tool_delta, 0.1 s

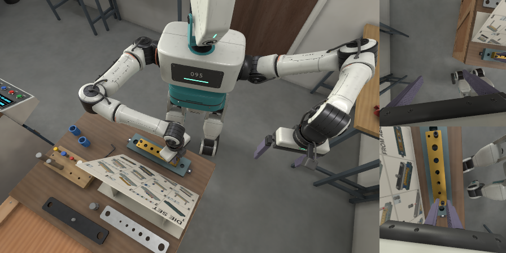R -32 841 289, 0 100 0, 66 0 75, 22. L 320 612 213, 0 100 0, -98 0 19, 128. Base. Camera 910, 3 88 48, 100 -4 0

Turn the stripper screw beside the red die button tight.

R500500500500500490500 L500500500 B500500500
